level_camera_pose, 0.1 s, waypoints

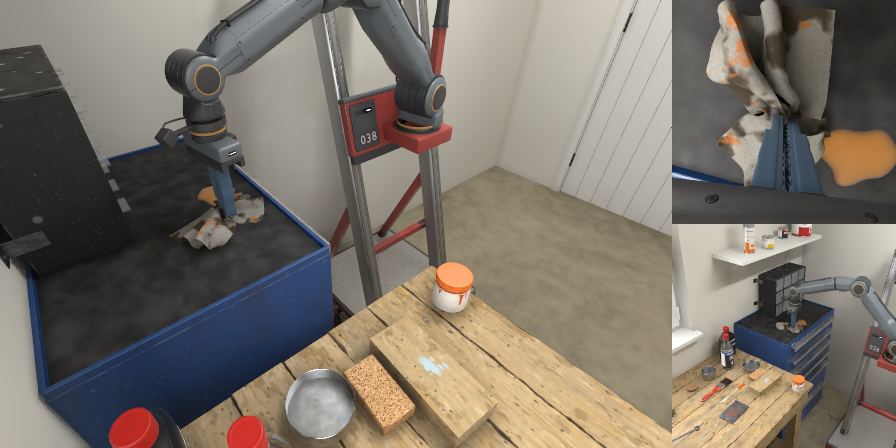R -240 439 633, 0 100 -1, -73 0 68, 3. Camera 593, -2 61 80, 100 3 0
R440610408500600499427500568003

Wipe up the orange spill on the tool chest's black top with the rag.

R436610414500600500426500567000
